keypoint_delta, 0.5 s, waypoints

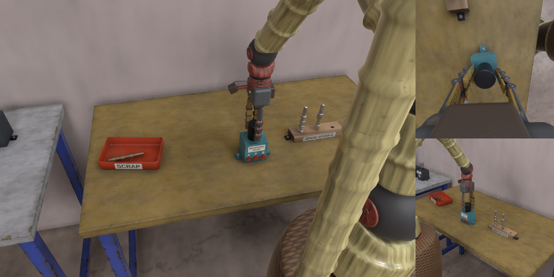R 145 672 822, 0 100 -1, 14 -1 -99, 55. Camera 1610, -1 65 76, 100 2 0

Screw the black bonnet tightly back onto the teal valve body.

R500500501506500478496500519
